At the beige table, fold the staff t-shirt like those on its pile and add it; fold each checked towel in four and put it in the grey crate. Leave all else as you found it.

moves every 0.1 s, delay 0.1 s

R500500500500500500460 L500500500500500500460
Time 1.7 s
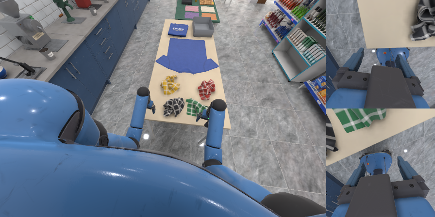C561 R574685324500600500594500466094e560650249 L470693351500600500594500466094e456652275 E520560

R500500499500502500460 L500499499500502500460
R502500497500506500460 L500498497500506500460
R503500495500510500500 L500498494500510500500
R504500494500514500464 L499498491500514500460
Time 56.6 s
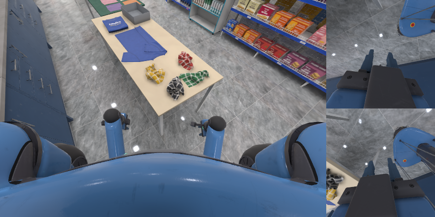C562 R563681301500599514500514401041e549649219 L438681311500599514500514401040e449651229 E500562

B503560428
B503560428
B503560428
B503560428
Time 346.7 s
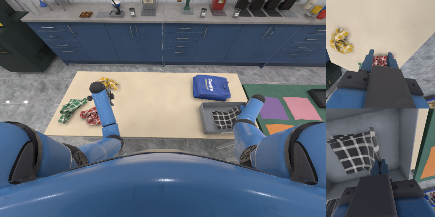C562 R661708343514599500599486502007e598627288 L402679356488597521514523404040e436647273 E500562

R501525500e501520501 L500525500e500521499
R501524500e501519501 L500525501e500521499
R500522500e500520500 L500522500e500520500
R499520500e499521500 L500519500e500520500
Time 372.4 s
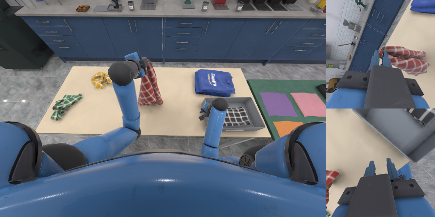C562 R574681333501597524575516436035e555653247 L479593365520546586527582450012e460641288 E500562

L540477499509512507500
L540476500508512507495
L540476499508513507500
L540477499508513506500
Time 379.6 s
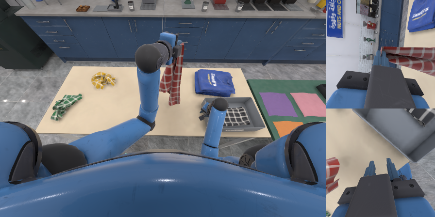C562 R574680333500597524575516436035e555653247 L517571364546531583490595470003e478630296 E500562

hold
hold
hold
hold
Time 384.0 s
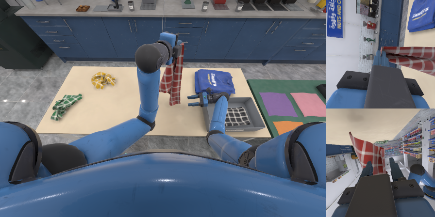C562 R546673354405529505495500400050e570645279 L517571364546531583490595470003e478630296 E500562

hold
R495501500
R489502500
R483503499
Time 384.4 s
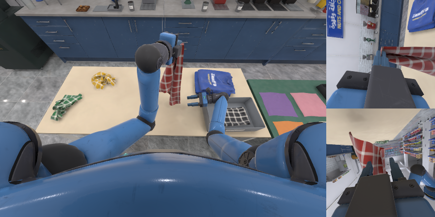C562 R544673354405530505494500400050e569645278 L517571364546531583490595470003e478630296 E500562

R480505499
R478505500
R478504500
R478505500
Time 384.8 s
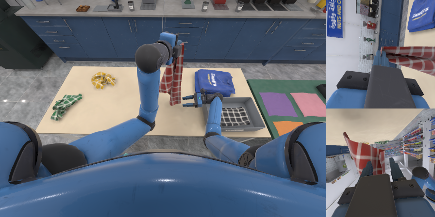C562 R535675354405530505495500400050e566646277 L517571364546531583490595470003e478630296 E500562

R479505500
R483503500
R488502499
R494501500
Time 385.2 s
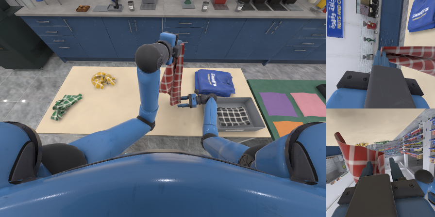C562 R527677354405530505495500400050e563647275 L517571364546531583490595470003e478630296 E500562

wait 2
R500500499
R500500499500500500460
R500500500500500500460
R500500500500500500460
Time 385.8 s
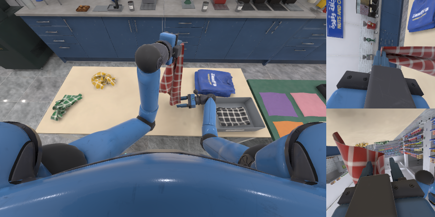C562 R526677354405530505494500400050e562647274 L517571364546531583490595470003e478630296 E500562

hold
hold
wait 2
R500499499500500500460
R500499500500500500468
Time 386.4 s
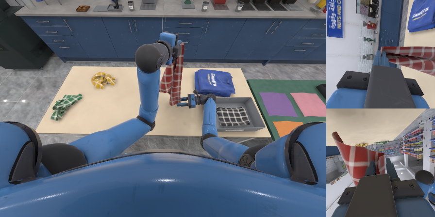C562 R526677354405530505494500400025e562647275 L517571364546531583490595470003e478630296 E500562

hold
hold
hold
hold
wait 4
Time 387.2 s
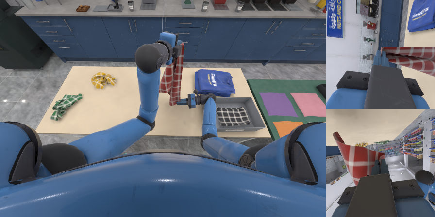C562 R526677354405530505494500400007e562647275 L517571364546531583490595470003e478630296 E500562

hold
R500500499
hold
hold
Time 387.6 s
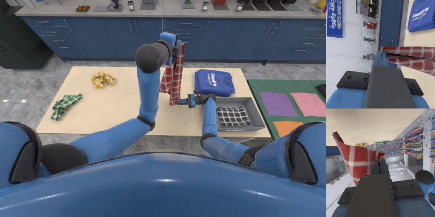C562 R526677354405530505494500400007e562647275 L517571364546531583490595470003e478630296 E500562

hold
hold
hold
hold
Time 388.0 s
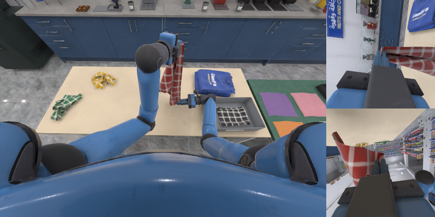C562 R526677354405530505494500400007e562647274 L517571364546531583490595470003e478630296 E500562

hold
hold
hold
hold
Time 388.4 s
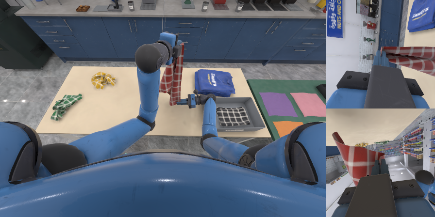C562 R526677354405530505494500400007e562647274 L517571364546531583490595470003e478630296 E500562

R501496502502501498500 L494500501500499500500
R504492505504502495500 L486500502500497500500
R506488508506504491500 L477499504500496500500
R507485510508505489500 L471499505500495501500
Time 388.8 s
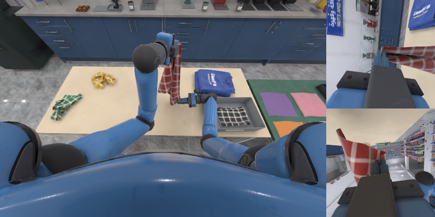C562 R527675356407535509492504400007e562648274 L513571365543531585491595470003e477630296 E500562

R507484510509505488500 L468499506499494501500
R508484510509505488500 L468500506499494500500
R509484511508506489500 L469499506500494500500
R508483511508506489500 L469500506500494500500
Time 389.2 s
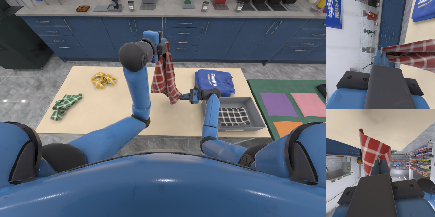C562 R531668360416549522486520403007e561649271 L499571368536532588493595468003e471630299 E500562

R506482511508506488500 L468503507499494501500
R504481511508506487500 L466505508498494501500
R501480511508506488500 L464508509498494501500
R498479512508505488500 L463510509498494502500
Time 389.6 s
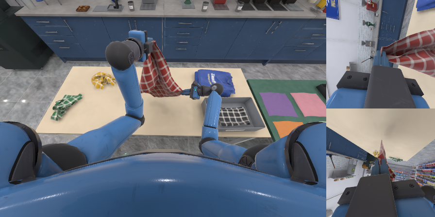C562 R533660365429560536483534408007e560649270 L484573371527534590495594466003e464631301 E500562

R498478513507506488500 L463511510498494503500
R499478512507506488500 L464511510498494502500
R499477512508506487500 L464511510498494502500
R499477512508506487500 L464510510498494502500
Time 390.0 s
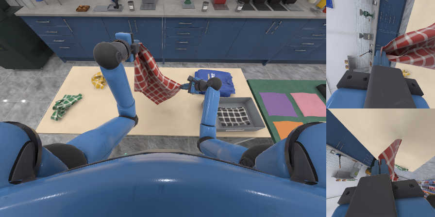C562 R533650371445568549483548414007e558648272 L468578376518538591495593463003e455632301 E500562

R499477512507506488500 L464511510498494502500
R499478512507506488500 L464513510497494502500
R497482511505505489500 L469522509495496501500
R496487510503504491500 L475531508493497501500
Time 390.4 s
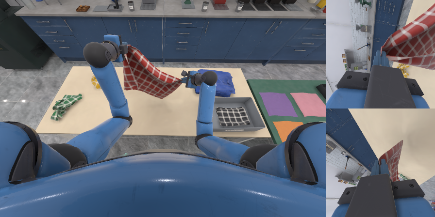C562 R532640376463571560486560421007e555647276 L452584381509542590496591458003e447634300 E500562

R496489510503504491500 L477534508492498501500
R495489510503504491500 L478534508492498501500
R495489510503504491500 L477535508492498501500
R495489510502504490500 L477535508491498500500
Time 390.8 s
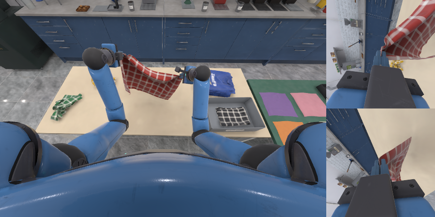C562 R530635381477572565489565425007e551645282 L441600384506553585496585447003e442637295 E500562

R495488510502504490500 L477534508491497500500
R495489510503504491500 L477535508492498501500
R495489509503504491500 L477535507492498501500
R495488509502503491500 L478533507492498501500
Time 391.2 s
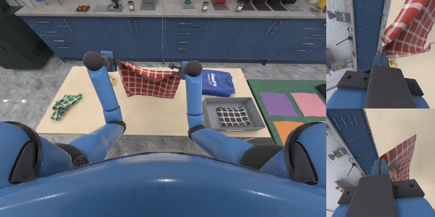C562 R528631386491572569495569428007e546642286 L431616388503564577498577436003e438639292 E500562

R496490507502503493500 L482526505493498501500
R498493505502502495500 L488518504495498500500
R499497502501501497500 L494508502
hold
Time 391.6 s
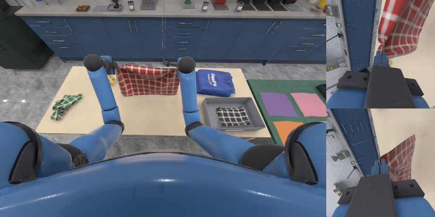C562 R526627389501571571499571429007e542639290 L424626390501571571500571429003e436639291 E500562

R501499500 L501500499
hold
hold
hold
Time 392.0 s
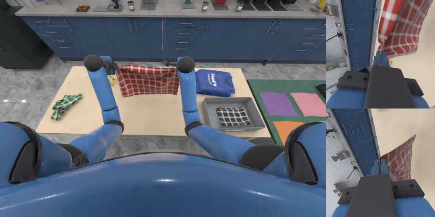C562 R526627389502571571499571429007e541639291 L424626391501571571499571429003e436639291 E500562

hold
hold
hold
hold
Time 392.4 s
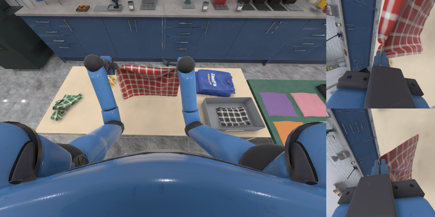C562 R526627389502571571499571429007e541639290 L424627390501571571500571429003e436639291 E500562

hold
hold
hold
hold
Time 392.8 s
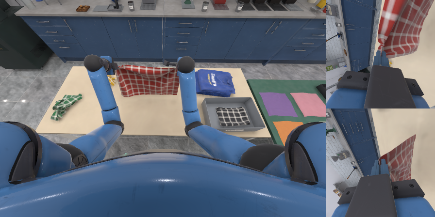C562 R526627389501571571499571429007e541639290 L424626390501571571499571429003e436639291 E500562

hold
hold
hold
hold
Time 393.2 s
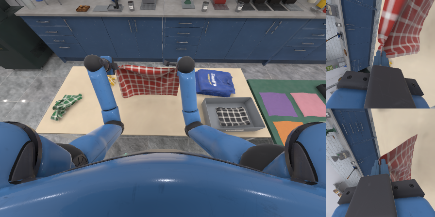C562 R526627389501571571499571429007e541639290 L424626391501571571499571429003e436639291 E500562

hold
hold
hold
hold
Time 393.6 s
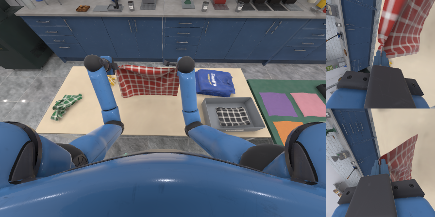C562 R526627389501571571499571429007e541639290 L424627390501571571499571429003e436639291 E500562

hold
hold
hold
hold
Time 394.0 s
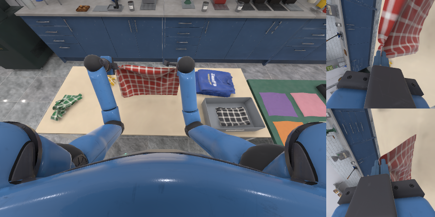C562 R526627389501571571499571429007e541639290 L424626390501571571499571429003e436639291 E500562

hold
hold
R502506498499500500500 L497505498498501500500
R505513496497500500500 L495512496497501500500
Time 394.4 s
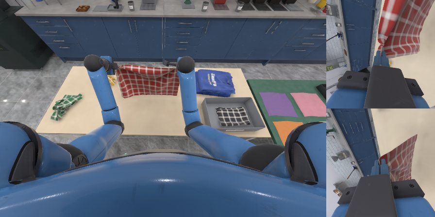C562 R526627389501571571499571429007e541639290 L424627390501571571499571429003e436639291 E500562

R506518491496500500500 L494518492496500500500
R505520485496500500500 L494520486496499500500
R503519480 L496519479
R501517476498500500500 L499516475499500501500
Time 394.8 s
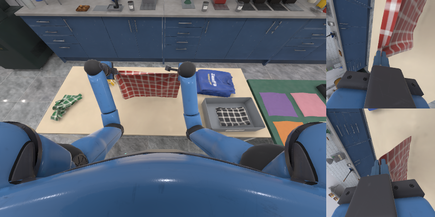C563 R528635384501575567499567425007e543642286 L421635386501575566499566425003e436641288 E500562

R500516473 L500516474498500500500
R499515473498500500500 L500516474498500500500
R499516474498500500500 L499516474498500500500
R500516475497500500500 L499516475497500500500
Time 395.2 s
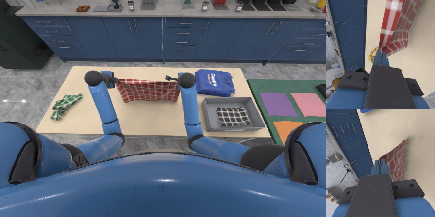C562 R528643372501576565499565424007e545647276 L421642374501576565499565424003e437646277 E500562

R500516475497500500500 L500516475497500500500
R500516475497500500500 L500516474497500500500
R500516474497500500500 L500516474497500500500
R499516474497500500500 L500516474497500500500
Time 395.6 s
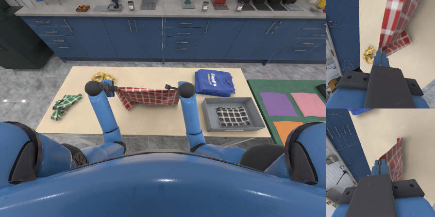C562 R528650361501579562499562421007e548650265 L421650363501579561499561421003e440650266 E500562

R499518475495500500500 L499518475495500500500
R499520476494500500500 L499520476494500500500
R500521477493500500500 L500521477493500500500
R500521476493500500500 L500521477493500500500
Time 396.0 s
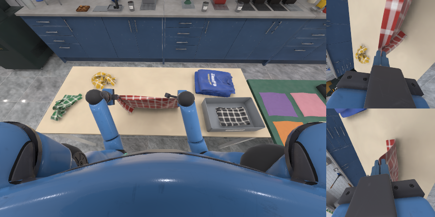C562 R528659350502583556499556417007e550652255 L421658352501583555499555417003e442652257 E500562

R500521476493500501500 L499521476493500501500
R500521476493500501500 L499520475493500501500
R499520476493500500500 L500520476493500500500
R499520476492500500500 L500520476492500500500
